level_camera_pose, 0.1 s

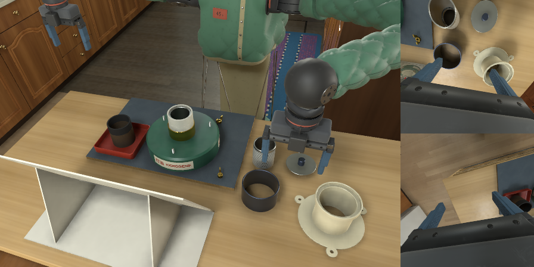R -438 439 917, 0 100 0, 94 0 -34, 110. L 174 526 458, 0 100 1, 94 1 -34, 110. Camera 663, -4 68 73, 100 6 0
R390610479500600500594500466110 L543632365500600501594501466110

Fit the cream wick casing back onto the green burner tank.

L554634357500600500594500466110
